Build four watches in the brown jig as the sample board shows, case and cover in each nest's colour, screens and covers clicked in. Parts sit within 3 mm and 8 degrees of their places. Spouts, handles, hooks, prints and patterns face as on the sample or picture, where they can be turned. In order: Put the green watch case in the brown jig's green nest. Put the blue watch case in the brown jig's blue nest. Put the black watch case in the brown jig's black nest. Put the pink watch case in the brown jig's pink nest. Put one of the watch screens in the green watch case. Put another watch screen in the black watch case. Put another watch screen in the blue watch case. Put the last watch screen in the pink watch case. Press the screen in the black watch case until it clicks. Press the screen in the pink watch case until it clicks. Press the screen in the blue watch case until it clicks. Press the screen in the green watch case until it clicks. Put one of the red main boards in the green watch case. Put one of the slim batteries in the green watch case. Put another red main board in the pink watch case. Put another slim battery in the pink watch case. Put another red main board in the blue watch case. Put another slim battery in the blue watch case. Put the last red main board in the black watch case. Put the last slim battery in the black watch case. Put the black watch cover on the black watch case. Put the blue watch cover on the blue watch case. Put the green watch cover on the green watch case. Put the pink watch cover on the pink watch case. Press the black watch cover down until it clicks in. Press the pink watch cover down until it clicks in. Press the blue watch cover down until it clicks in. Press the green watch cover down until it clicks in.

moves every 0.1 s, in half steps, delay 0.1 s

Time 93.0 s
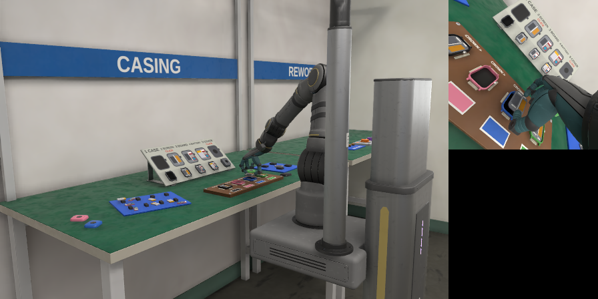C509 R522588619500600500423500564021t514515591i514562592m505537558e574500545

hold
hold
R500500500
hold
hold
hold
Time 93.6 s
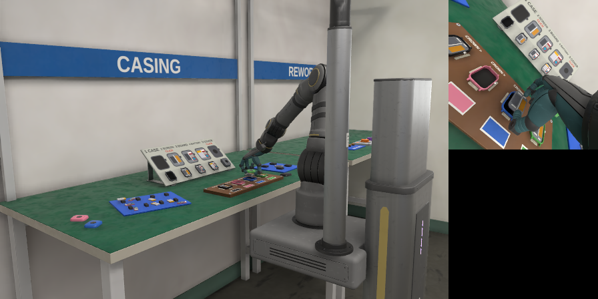C509 R522588619500600500423500564021t514515591i514562592m505537558e574500545

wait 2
R500506500494502504500
R500514500490502508500
R500518500488502508500
R500516502492502506500
R500510502
hold
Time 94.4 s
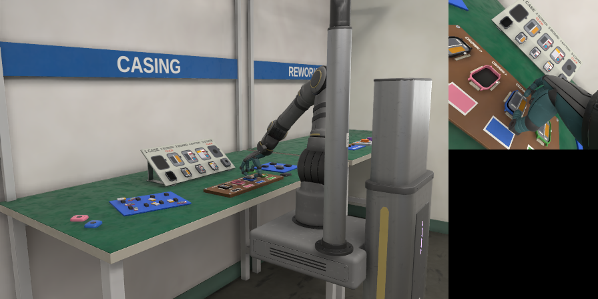C509 R522590619495600495424500565021t514515591i514562592m505537558e576502548

R498502500
hold
hold
R500500500
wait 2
Rt500501500i500499500
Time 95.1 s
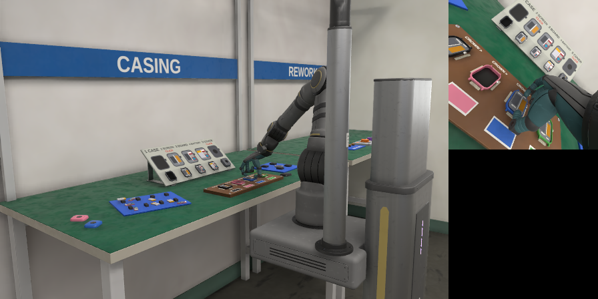C509 R522591619495600494424500565021t514515591i514562592m505537558e577502548

Rt501500500i500499500
Rt500499500i500501500
Rt500498500i500502500
Rt499497500i499503500
Rt498495500i499506500m500500502
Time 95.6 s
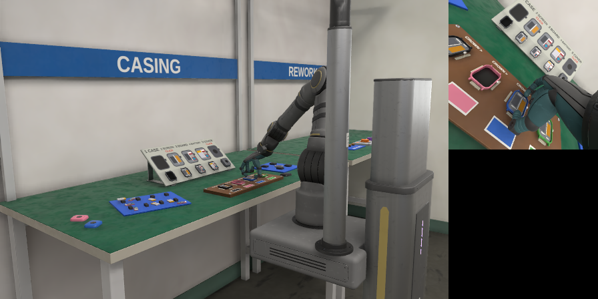C509 R522591619495600494424500565022t514515591i514562592m505537558e577502548

Rt499496500m500500503
Rm500500504
hold
Rm500500502
hold
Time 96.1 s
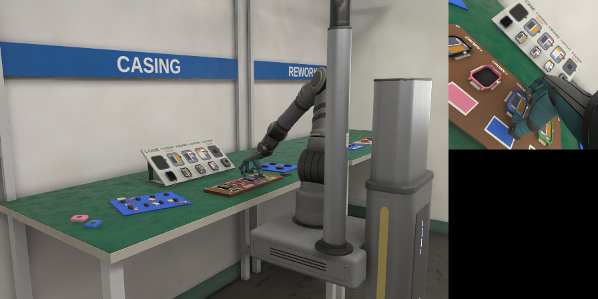C509 R522591619495600494424500565030t513510591i513568592m505537562e577502548

hold
R500488502
R500472502
R500452502
R498442500
R498452500
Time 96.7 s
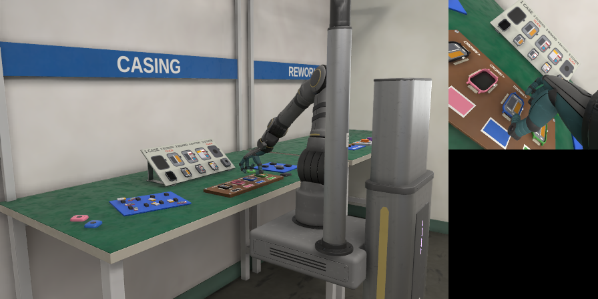C509 R522585619495600495424500565030t513510591i513568592m505537562e575500545

hold
hold
hold
hold
B504500500
B515501500
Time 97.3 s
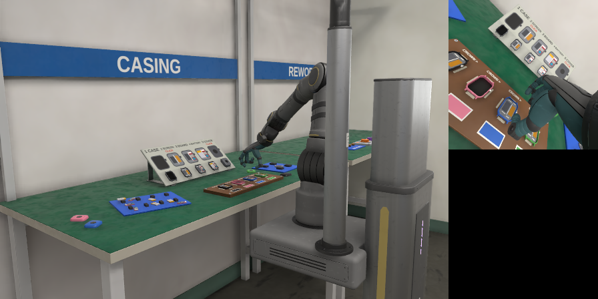C509 R522581619495600494424500565030t513510591i513568592m505537562e574499543

B526502500
B530503500
B520502500
hold
hold
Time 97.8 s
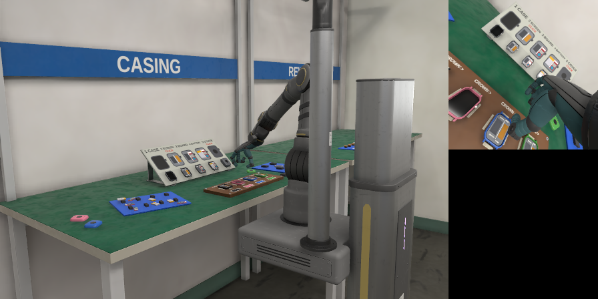C509 R513582625495600494424500565030t513510591i513568592m505537562e565499549

hold
hold
hold
hold
R506498510500506500500t500502500i500499500
R515496521500512498500i500497499m500500499
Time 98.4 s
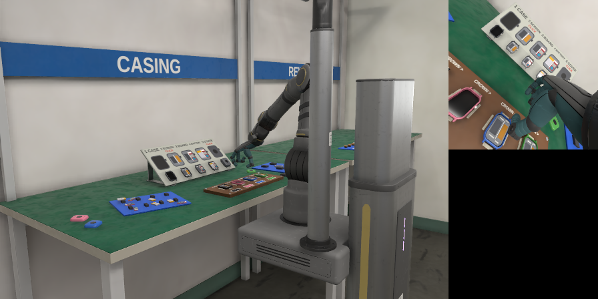C509 R514581625495600494424500565030t513510591i513568592m505537562e565499548

R532494543500524498500t500501500i500499500m500500501
R547492564500536496500m500500501
R568492591500552496500t500500499m500500501
R583490613500566494500
R595492628502574494500
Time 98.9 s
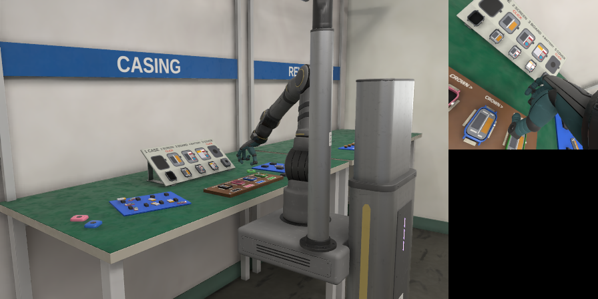C509 R522580636496600495440502580028t513511591i513567592m505536563e564501553

R600494636502580494500
R602502640502580494500
R602512640502582494500
R602524638504580492500
R599530632504578492500
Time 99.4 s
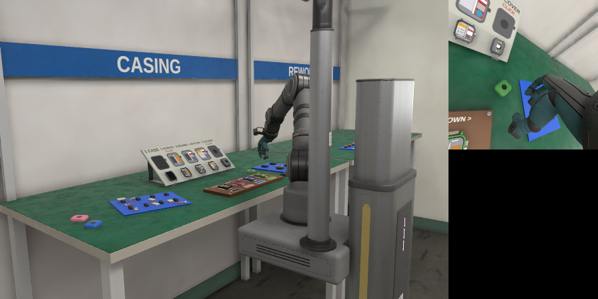C509 R540580661497600496486503599028t513511590i513567592m505536563e560507564

R587532617506570494500
R574532599504558496500
R553526574504544496500
R536520549502530498500
R517512527502516498500
